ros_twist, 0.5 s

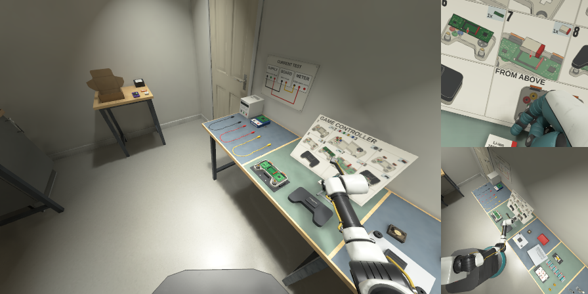R 535 -567 50, 39 18 -90, 39 -92 -1, 22, tips 15 21 124, 15 73 125, 6 44 74, -10 40 66, -21 39 60. Base. Camera 86 -7 691, 76 -1 -66, -1 -100 0

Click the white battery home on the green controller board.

twist: {linear: {x: 0.001, y: -0.015, z: -0.019}, angular: {x: -0.01, y: -0.01, z: 0.11}}
gripper: {position: 0.022}
thumb: {thumb_x: 0.000, thumb_y: 0.000, thumb_z: 0.000}
index: {index_x: 0.000, index_y: 0.000, index_z: 0.000}
middle: {middle_x: 0.000, middle_y: 0.000, middle_z: 0.000}
ring: {ring_x: 0.000, ring_y: 0.000, ring_z: 0.000}
little: {little_x: 0.000, little_y: 0.000, little_z: 0.000}
cmd_vel: {linear: {x: 0.000, y: 0.000}, angular: {z: 0.000}}
